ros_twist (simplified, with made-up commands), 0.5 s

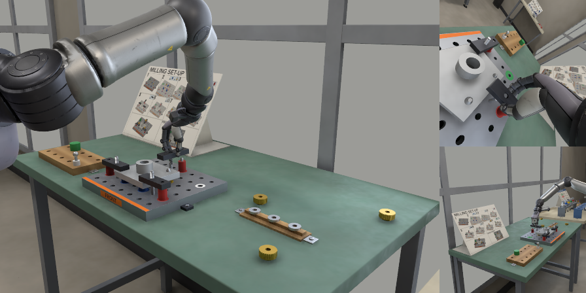R 554 -173 90, 0 0 -100, 50 87 0, 23, tips 12 22 104, 20 58 106, 5 58 105, -8 36 46. Base. Camera -459 -578 421, 93 25 -28, 26 -97 0

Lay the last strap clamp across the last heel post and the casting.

twist: {linear: {x: 0.000, y: 0.000, z: -0.025}, angular: {x: 0.00, y: 0.00, z: 0.00}}
gripper: {position: 0.008}
thumb: {thumb_x: 0.000, thumb_y: 0.000, thumb_z: 0.000}
index: {index_x: 0.000, index_y: 0.000, index_z: 0.000}
middle: {middle_x: 0.000, middle_y: 0.000, middle_z: 0.000}
ring: {ring_x: 0.000, ring_y: 0.000, ring_z: 0.000}
cmd_vel: {linear: {x: 0.000, y: 0.000}, angular: {z: 0.000}}
